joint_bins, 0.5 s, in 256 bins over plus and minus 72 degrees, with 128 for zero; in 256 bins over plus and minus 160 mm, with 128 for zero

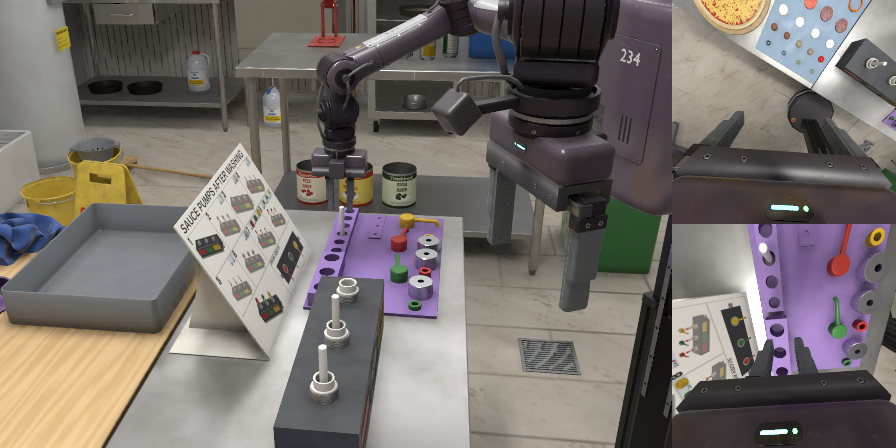R joints 105 89 -127 91 -68 0 28, 361 -534 959, 0 0 -100, -90 44 0, 28. L joints -18 140 27 98 -81 46 123, 456 342 1297, 0 0 -100, 0 -100 0, 110. Torso joints 857. Base. Camera 774 817 1601, -26 -86 -44, -96 29 -2

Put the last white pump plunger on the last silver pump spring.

115 127 126 94 140 145 100 66 128 128 128 128 128 128 128 255 128 128 128 128
